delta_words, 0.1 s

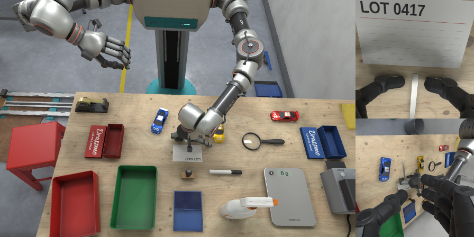R -165 577 512, 71 71 -1, 71 -71 -1, 19, tips 0 -19 145, 23 18 146, 0 18 146, -23 18 146. L 69 921 376, 0 100 0, -100 0 4, 25, tips 0 22 129, 23 -103 129, 0 -20 130, -23 -103 129. Base. Camera 921, 3 88 47, 100 -3 0

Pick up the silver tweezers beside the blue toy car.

R right 0t500500500i500500501m500500501r500500501 L down 1 close 10t500495500i500500500m500505500r500500500
